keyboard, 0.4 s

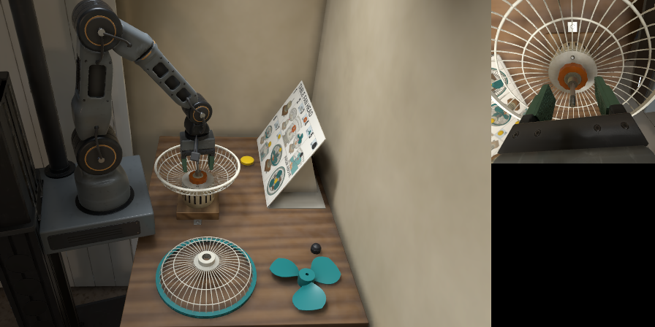R -108 737 1067, 0 100 0, -97 0 -23, 67. Base. Camera 901, 3 56 83, 100 -5 0

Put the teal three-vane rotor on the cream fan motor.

> d38 r68 s35 e3 x9
